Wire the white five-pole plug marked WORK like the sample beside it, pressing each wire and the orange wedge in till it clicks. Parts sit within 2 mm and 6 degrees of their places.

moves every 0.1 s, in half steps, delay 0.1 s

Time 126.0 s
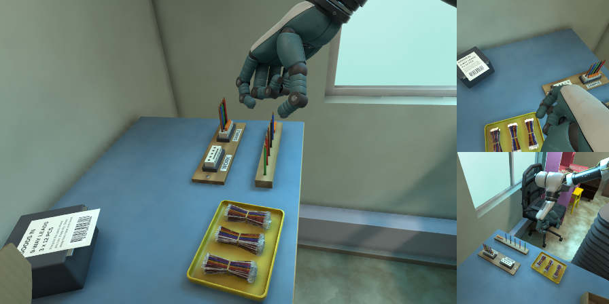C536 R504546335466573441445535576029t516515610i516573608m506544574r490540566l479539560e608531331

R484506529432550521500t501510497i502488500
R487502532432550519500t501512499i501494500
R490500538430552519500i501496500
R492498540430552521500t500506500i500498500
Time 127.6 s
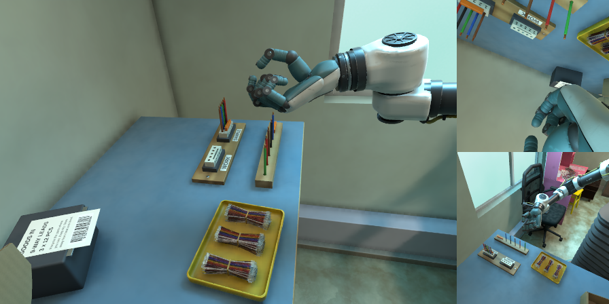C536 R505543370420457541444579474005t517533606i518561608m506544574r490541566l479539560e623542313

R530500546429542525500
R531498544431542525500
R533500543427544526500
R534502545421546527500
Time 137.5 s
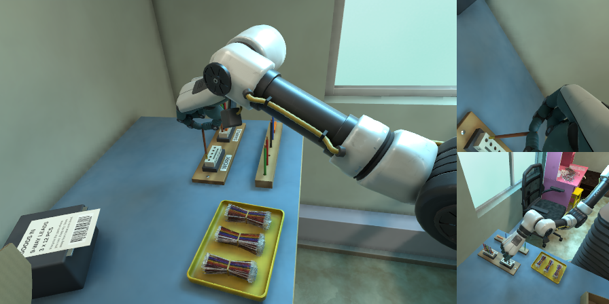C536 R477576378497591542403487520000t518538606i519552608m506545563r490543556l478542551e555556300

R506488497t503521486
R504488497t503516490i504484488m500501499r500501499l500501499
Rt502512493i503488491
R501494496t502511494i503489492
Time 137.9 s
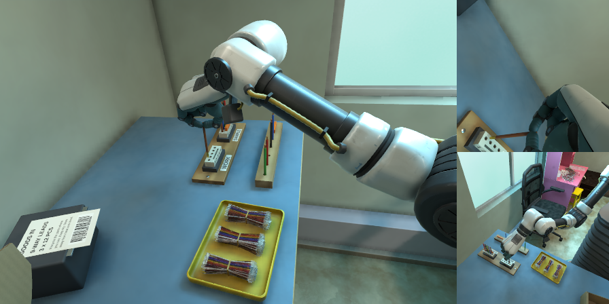C536 R478575378497591541403488520000t518538606i519552609m506545562r490544555l478542550e555556300

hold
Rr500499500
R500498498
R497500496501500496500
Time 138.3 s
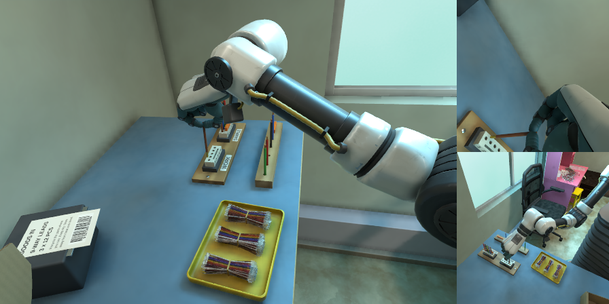C536 R478574378497591541403488520000t518538606i519552608m506546562r490543555l478543550e556556300

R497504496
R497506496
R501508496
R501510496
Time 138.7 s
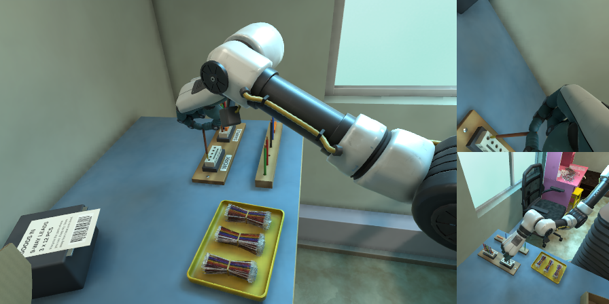C536 R478576378498591542403489520000t518538606i519552608m506546562r490543555l478543550e555556300

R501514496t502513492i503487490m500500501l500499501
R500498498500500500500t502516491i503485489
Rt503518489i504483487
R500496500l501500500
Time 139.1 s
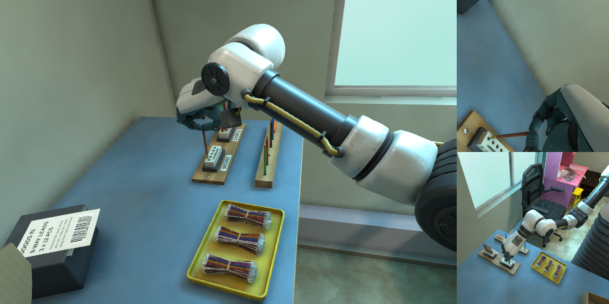C536 R478576378498591542403489520000t518538606i519553608m506546563r490543555l478542551e555556300

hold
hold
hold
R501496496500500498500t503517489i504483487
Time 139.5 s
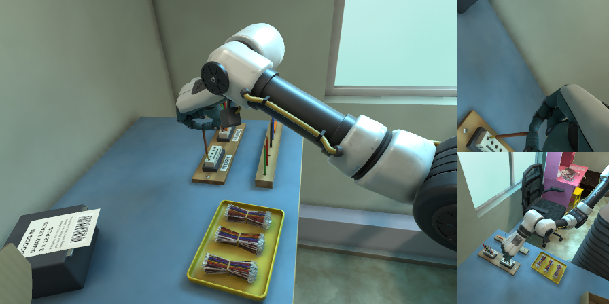C536 R478576378498591542403489520000t518538606i519553608m506546563r490543555l478542551e555556300

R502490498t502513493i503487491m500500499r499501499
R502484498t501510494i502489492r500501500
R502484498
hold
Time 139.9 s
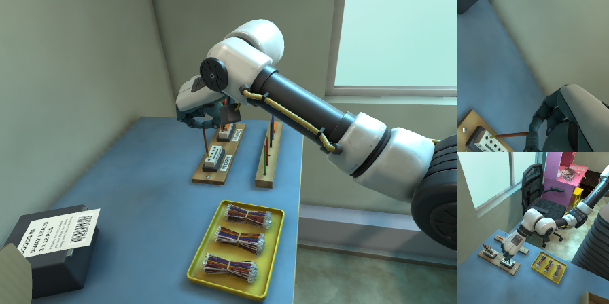C536 R478574378499591542403490520000t518538606i520553608m506546562r490544555l478542551e554555300

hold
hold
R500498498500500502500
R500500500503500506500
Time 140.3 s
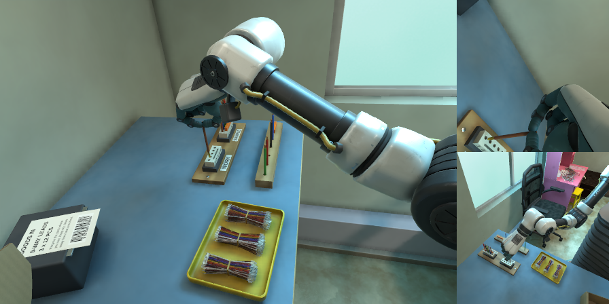C536 R478574378499591542403489520000t518538606i520553608m506546562r490544555l478542551e554555300

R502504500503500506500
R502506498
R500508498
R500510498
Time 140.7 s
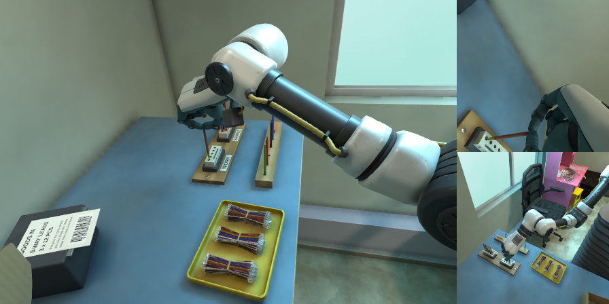C536 R478576378496590543403487520000t518538606i520553608m506546562r490544555l478542551e556556300

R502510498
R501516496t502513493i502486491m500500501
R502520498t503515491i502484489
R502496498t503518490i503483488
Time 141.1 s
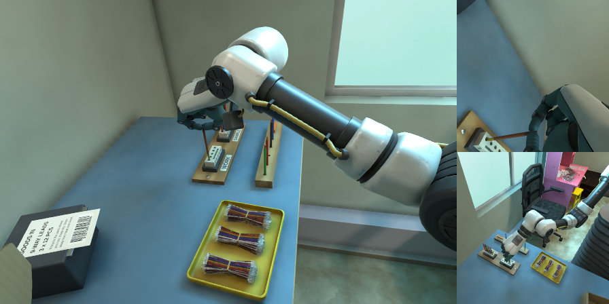C536 R478576378496590544403486520000t517538605i519553608m506546562r490544555l478542551e556556299

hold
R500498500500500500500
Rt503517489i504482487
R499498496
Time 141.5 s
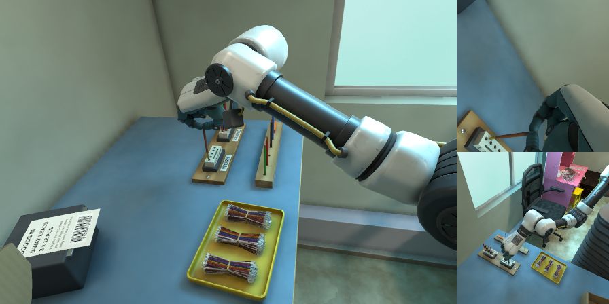C536 R478576378496590543403486520000t517538606i519553609m507546563r490544555l478542551e556556300

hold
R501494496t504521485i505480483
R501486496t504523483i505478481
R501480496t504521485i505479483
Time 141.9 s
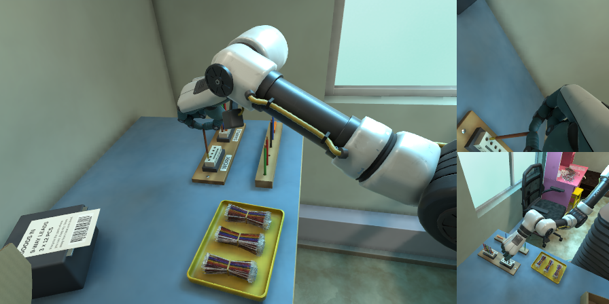C536 R478575378496590543403486520000t517538606i519553609m507546563r490544555l478542551e556556300

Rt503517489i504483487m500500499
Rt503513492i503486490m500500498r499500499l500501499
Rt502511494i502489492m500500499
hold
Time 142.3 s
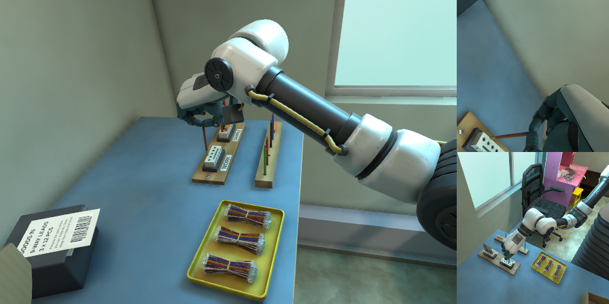C536 R478574378496590543403486520000t518538606i519553609m507546561r490544555l478543550e556556300

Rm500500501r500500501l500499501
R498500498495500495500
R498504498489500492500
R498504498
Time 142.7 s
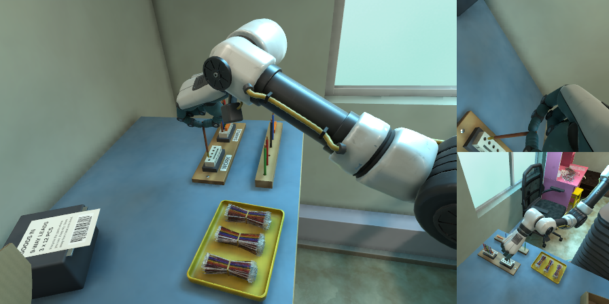C536 R478574378499592540403490520000t518538607i520553609m507546562r490543556l477542551e554555301

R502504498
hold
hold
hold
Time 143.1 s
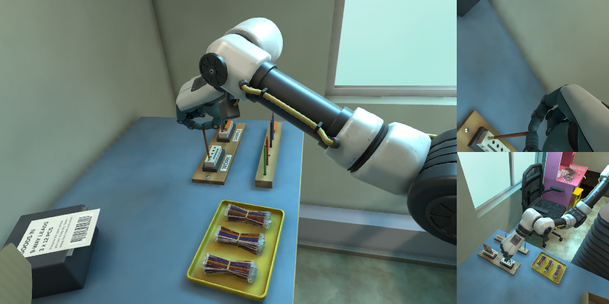C536 R478575378499592538403491520000t518538607i520553609m507546562r490543556l477542551e554555301

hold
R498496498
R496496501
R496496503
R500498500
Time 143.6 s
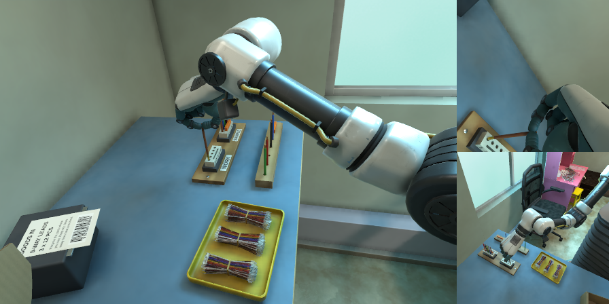C536 R477575378499592538403491520000t518538607i520553609m507546562r490543556l477542551e553554302

R502500498
R502502498
R500502498
R500504498
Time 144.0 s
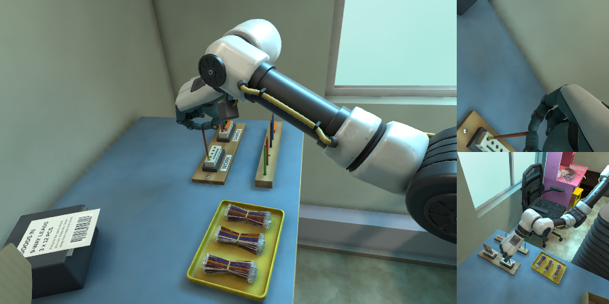C536 R477576379499592538403491520000t518538607i520553609m507546562r490543556l477542551e554554302

R499506496
R501508496
R501508496
R502510498t503512493i502487491l501500500
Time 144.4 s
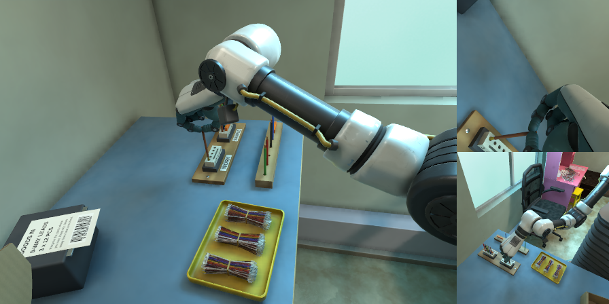C536 R477578378499592538403491520000t518538606i520553609m507546562r490543556l477542551e554555301

R502514498t503514491i502485489
R500494498t504518488i504482486
Ri504483487
R500488498
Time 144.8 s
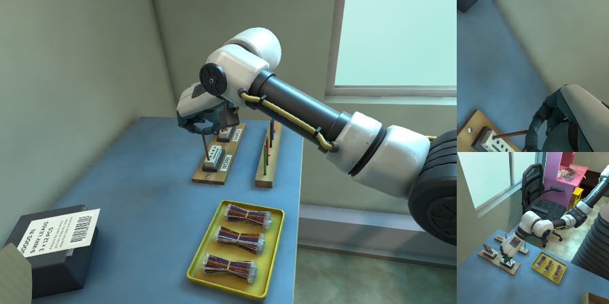C536 R477578378499592538403491520000t519538606i519552608m507546562r490544556l478542551e554554301

hold
hold
hold
Rt502514492i503487491r500500499
R500494498t501508496i502493495
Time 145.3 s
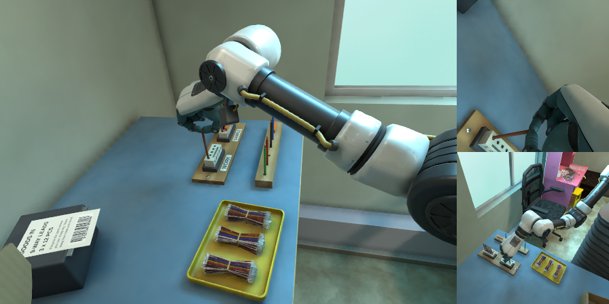C536 R477578378499592538403491520000t519538606i519552608m507546562r490543556l478542551e554554301

R500492498t500501500i500499500r499500500
Rt500498500i499502500r500500501
Rt500491502i497510501m500499503r500499502l500499501
R501498496494500501500t499494500i498510500m500498507r500500504l501497503
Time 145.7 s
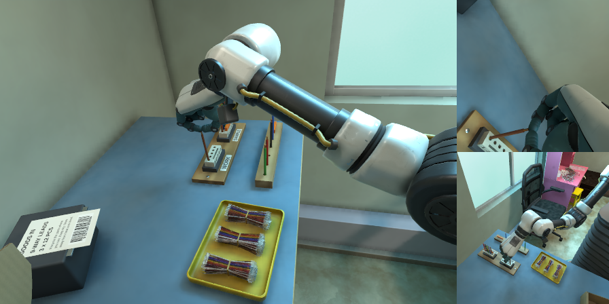C536 R477577378499592538403491520000t519536607i519554608m507545563r490543556l478542551e554554302

R503502491480500503500i499507500m500499508r500498506l501498505
R502504489469500507500m500499507r500499503
R502506488465502508500m500500505r500497504l500500502
R504508487465502508500m500500504r500498504l500500502
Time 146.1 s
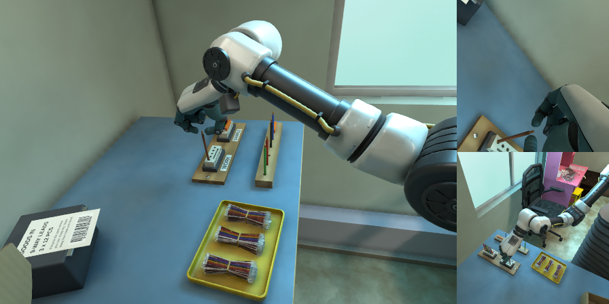C536 R477579376496598521403491522005t518533606i518561608m507543572r490541561l478539556e555552306

R502508488465502508500
R502508489471500507500
R501510494482500503500r500501502l501500502
R501514496
